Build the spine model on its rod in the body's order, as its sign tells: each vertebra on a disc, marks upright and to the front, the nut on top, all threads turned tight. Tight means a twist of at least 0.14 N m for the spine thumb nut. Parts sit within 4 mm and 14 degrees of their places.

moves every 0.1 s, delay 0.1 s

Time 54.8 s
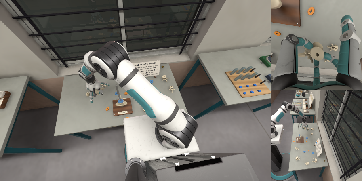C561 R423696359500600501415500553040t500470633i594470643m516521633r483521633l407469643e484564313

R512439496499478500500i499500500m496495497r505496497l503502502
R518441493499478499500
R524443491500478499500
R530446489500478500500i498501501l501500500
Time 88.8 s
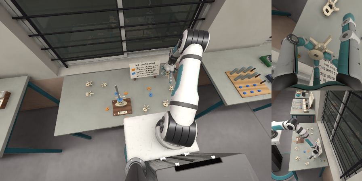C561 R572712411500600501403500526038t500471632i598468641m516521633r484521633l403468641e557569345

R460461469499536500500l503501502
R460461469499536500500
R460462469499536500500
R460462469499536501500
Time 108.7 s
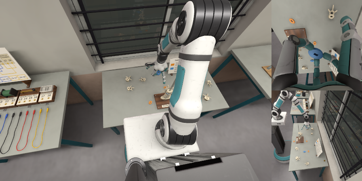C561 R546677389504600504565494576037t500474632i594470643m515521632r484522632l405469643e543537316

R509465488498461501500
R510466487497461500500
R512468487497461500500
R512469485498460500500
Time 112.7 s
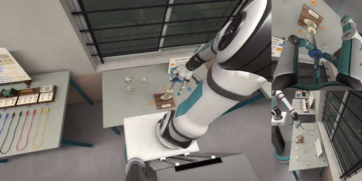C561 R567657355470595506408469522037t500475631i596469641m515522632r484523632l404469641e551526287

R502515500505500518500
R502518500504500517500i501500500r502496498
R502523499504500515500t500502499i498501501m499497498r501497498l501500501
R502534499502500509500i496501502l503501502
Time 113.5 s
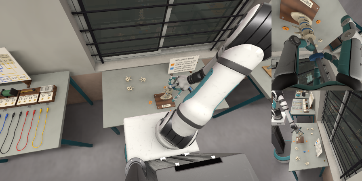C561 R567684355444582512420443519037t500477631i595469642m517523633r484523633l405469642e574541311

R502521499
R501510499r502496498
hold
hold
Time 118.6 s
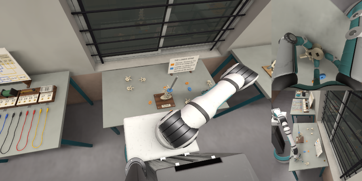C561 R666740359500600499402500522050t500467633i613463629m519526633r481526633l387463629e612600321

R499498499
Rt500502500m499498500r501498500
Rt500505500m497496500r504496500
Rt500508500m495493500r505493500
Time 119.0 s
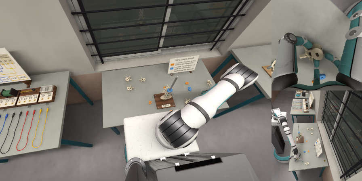C561 R666740359500600499402500522048t500468633i613463629m519526633r481526633l387463629e612600321

Rt500510499m494491499r507491499
Rm493491499r507491499
Rt500503498m499499498r501499498
Rt500505496i497501502m498498496r502498496l501501501
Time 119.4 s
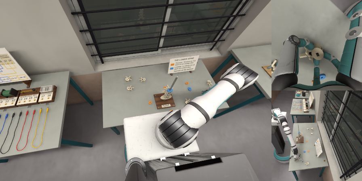C561 R666740359500600500402500522036t500474635i613463629m515520635r485520635l387463629e612599321

Rt500508495i494502505m497497495r503497495l503502503
R500497499i494502505m496495496r504496496l506502505
R499486499i494502505r504495497l506502505
R498473500t500506496i494502505l506502505
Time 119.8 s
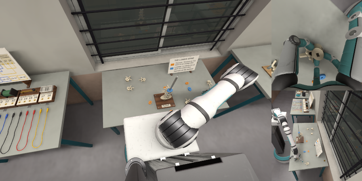C561 R666739359500600499402500522036t500475633i607465634m516522633r484521633l391465632e612598320

R491460500501498500500i494502504l506502505
R483452499500496501500i494502504l506502504
R473449499500495501500i494502504l506502504
R466450499500494501500i493502504l506502504
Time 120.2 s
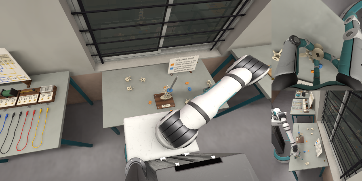C561 R661721359500600500402500518036t500475633i600468639m515521633r484521633l398467638e606578319

R461452499500492501500i493502504l506502504
R459454500500491501500i493502504r505496497l506502503
R458455500500492501500i494502503l506502503
R457455499499492501500
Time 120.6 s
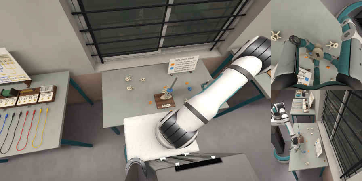C561 R644701360500600501400500506036t500475633i592470644m516521633r484521633l406469642e593558315

R456456499499491501500m496495497l503501502
R456457499500491501500
R456457498500491501500l503501502
R456456498500491501500
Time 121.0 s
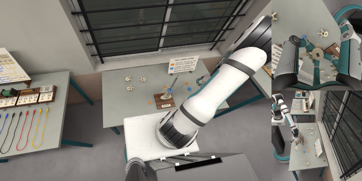C561 R625682359499600500400499493036t500475633i589471645m516522633r484521633l409471644e577541308

R455457499500492501500
R455457499499492501500
R456457499499491501500
R456458499500491501500
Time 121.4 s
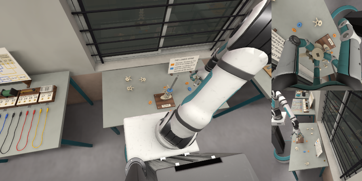C561 R606663359499600500402499480036t500475633i589471645m516522633r484521633l411471645e561530296

R455458498500491501500
R455458498500492500500
R455458499500492500500
R455459499499491501500
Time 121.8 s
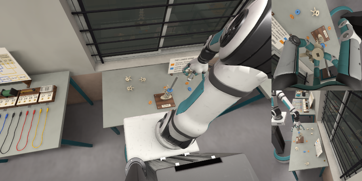C561 R587645358500600500405500468036t500475633i589471645m516522633r484521633l411471645e547525281

R456463499499491501500
R459470498500492501500
R469486498500495501500
R479500499500497500500
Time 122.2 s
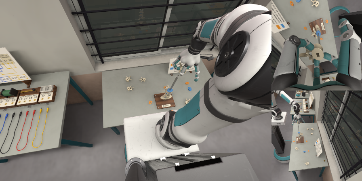C561 R568631358500600500410500456036t500475633i589471645m516522633r484521633l411471645e542524269

R490504501500498500500
hold
R501500500500500501500
Rm496496498r506497497
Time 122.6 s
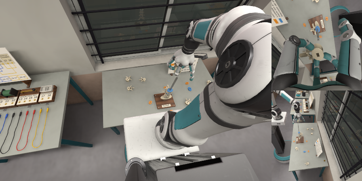C561 R564632358501600500411501454036t500475633i589471645m516522633r484521633l411471645e542524269

R501501499
R506507498500499501500m497497498
R510514497500498501500r504497498
R510516497t500505497
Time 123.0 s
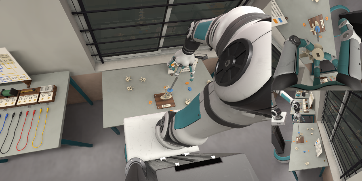C561 R566634357499600500412499453036t500476633i589471645m516522633r485522633l411471645e543524271

R507514498500499500500t500504497
R503512498i501500500r504498498l499500499
R501509499l498499499
R501504499i502499499
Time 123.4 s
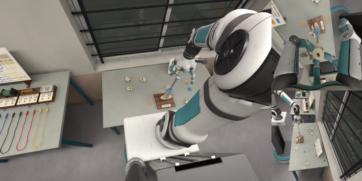C561 R568641356499600500412499452036t500476632i590471645m516522633r485522633l411471645e543524274

hold
Ri502499499m496497498l498499499
hold
hold
hold
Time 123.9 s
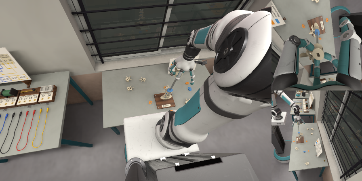C561 R568641356499600500412499452036t500476632i592470644m516522633r485522633l408470644e543524274

R501500500t500503498
hold
hold
hold
R501507499
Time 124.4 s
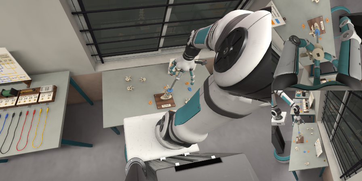C561 R568641356499600500412499452036t500476632i592470644m516522633r485522633l408470644e544524274

R501514499
R501517499
R501517499
R500517499499500503500
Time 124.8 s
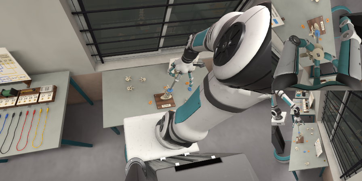C561 R568648356499600500412499452036t500476632i592470644m516522633r485522633l408470644e545524279

R501516499497500506500
R501514499495500510500
R501512499493500513500
R501513499492500515500
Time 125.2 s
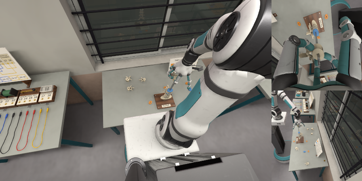C561 R568655356485599492414484453037t500475632i592470644m516523633r485522633l408470644e549526289

R501514499491500516500
R501515499491500517500
R501515499491500517500
R501517499491500516500
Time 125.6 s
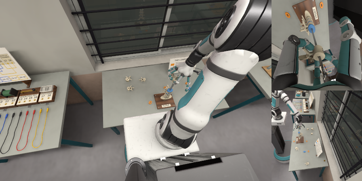C561 R567660356462590480421457456039t500476631i592470644m516524634r485524634l408470644e559533303

R502520499492500515500t500502500i501500499m496494496r504495496l499500500
R502531499495500510500m496494497
R501543499m496493496
R500545498
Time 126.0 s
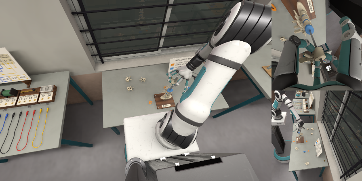C561 R567673356450582473428443460040t500477630i593470643m517526635r484525634l407470643e568542317

R501540498
R501531498
R501521498
R501511499
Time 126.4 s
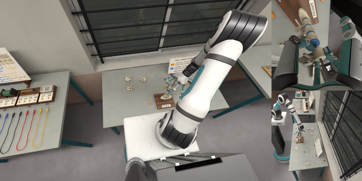C561 R567687356450582473428443460040t500477631i593470643m517525635r484525634l407470643e572550324

hold
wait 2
Rt500500501m497496498r503497498
R502500499t500500499m500499500r500499500
Rt500499500m500501500r500501500
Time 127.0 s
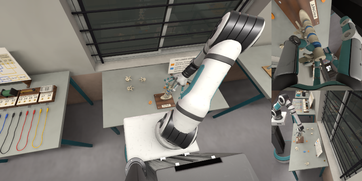C561 R567688356450582473428443460041t500476631i593470643m517526635r484525635l407470643e572550325

R502500500t500499500m501500499r500500499
R502499500t500498500m501500499r500500499
R503498500m501500499r500500499
R508493503t500496501m502503501r498503500
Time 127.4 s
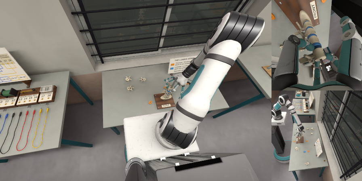C561 R568688356450582473428443460045t500475630i593470643m519528635r482527635l407470643e573551325

R516488508
R530490516m501502500r500501499
R542496521500502500500i501500499m499500499l499500499
R547504523501511497500t500498501i510497494m499497498r500498499l490497494
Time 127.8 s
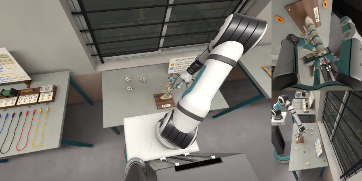C561 R580685363450582474427443461052t500472631i593470643m521531636r481530635l407470643e577554325

R547508521502522494500t500497501i514495491r500497499l487496492
R539511516502530492500t500497501i512496492m499496498l486495490
R531513511502534490500t500498501i509497493l491497493
R526515509501536489500i507498495
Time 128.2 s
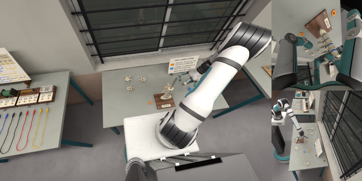C561 R598690371453588496412453494050t500468633i607465634m519527634r480527634l393465634e585557323

R526517509500537489500i505498496l496499497
R528520509498537489500i503499497l496499496
R530523510497536490500
R530525511495536490500l496499496
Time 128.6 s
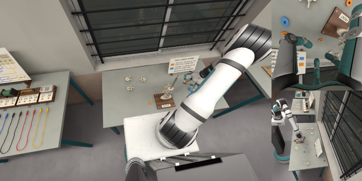C561 R611699377471594515417467544050t500468633i612464630m519527633r480527634l390465632e589559322

R530525511494536491500r501499499l498499498
R526523511494534492500
R523522509493532493500l497499497
R520520509492531495500
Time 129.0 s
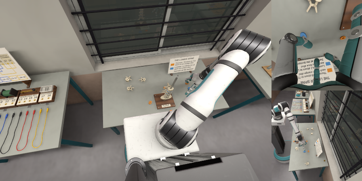C561 R624711381490598515448482583049t500468633i612463629m519527633r481526633l390464632e591566326

R519520508492530496500
R518522507492530496500l496499496
R518526507492530497500
R515529506493526499500
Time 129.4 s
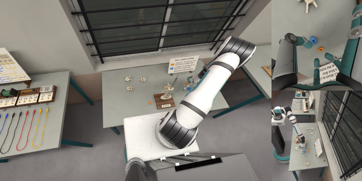C561 R633721385499600504490496599049t500468633i612463629m519527633r481526633l390464632e593579333

R508528502496516499500
R502522500499506499500
R500510499
R500501499500500500500
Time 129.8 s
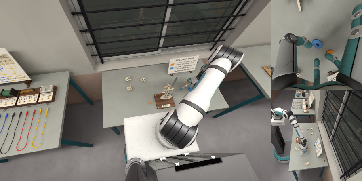C561 R635731386500600501504499600049t500468633i612463629m519527633r481526633l390464632e595588335

hold
R499499499
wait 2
R498498499
hold
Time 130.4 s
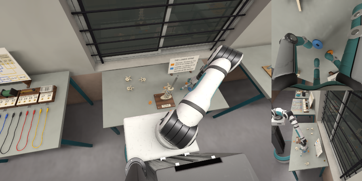C561 R635731386500600500504500600049t500468633i612463629m519527633r481526633l390464632e595588335

hold
hold
R499507499l497499497
R498516500t500502499i499500501m498498499r501498499l498499498
